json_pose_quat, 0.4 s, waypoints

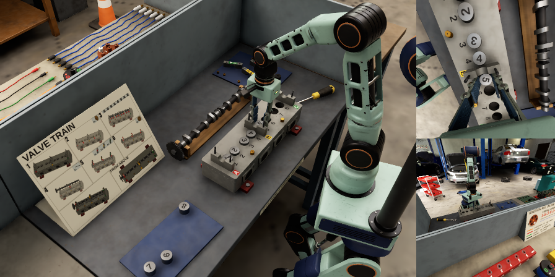R 360 -165 117, -1 0 -100, 95 -30 -1, 32. Base. Camera 168 913 1140, 24 -66 -72, -94 -34 0
{"arm": {"position": [0.360, -0.165, 0.117], "rotation": [0.004, -0.807, -0.591, 0.004], "gripper": 0.032}, "base": [0.000, 0.000, 0.000]}

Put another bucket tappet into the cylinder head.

{"arm": {"position": [0.360, -0.165, 0.115], "rotation": [0.004, -0.807, -0.591, 0.003], "gripper": 0.024}}
